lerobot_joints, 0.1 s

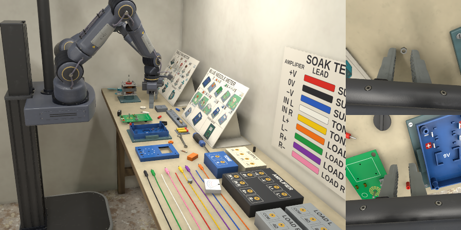R joints -4 40 6 110 -38 40 52, 434 -148 115, 0 0 -100, -21 -98 0, 16. L joints 18 58 15 81 -46 48 -98, 548 259 29, 0 0 -100, -86 51 0, 22. Torso joints 576. Base. Camera 44 -1730 646, 28 90 -34, 96 -29 3
{"right_j1.pos": -3.7, "right_j2.pos": 39.5, "right_j3.pos": 5.9, "right_j4.pos": 109.7, "right_j5.pos": -38.2, "right_j6.pos": 40.4, "right_j7.pos": 52.1, "right_grip.pos": 15, "left_j1.pos": 18.4, "left_j2.pos": 58.1, "left_j3.pos": 14.9, "left_j4.pos": 81.1, "left_j5.pos": -46.2, "left_j6.pos": 47.9, "left_j7.pos": -97.5, "left_grip.pos": 20, "t1.pos": 575.5, "forward.pos": 0.0, "left.pos": 0.0, "turn_left.pos": 0.0}

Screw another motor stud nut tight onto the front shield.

{"right_j1.pos": -3.7, "right_j2.pos": 39.5, "right_j3.pos": 5.9, "right_j4.pos": 109.8, "right_j5.pos": -38.2, "right_j6.pos": 40.4, "right_j7.pos": 52.1, "right_grip.pos": 15, "left_j1.pos": 18.6, "left_j2.pos": 59.8, "left_j3.pos": 14.3, "left_j4.pos": 80.6, "left_j5.pos": -46.9, "left_j6.pos": 46.5, "left_j7.pos": -97.2, "left_grip.pos": 20, "t1.pos": 575.6, "forward.pos": 0.0, "left.pos": 0.0, "turn_left.pos": 0.0}
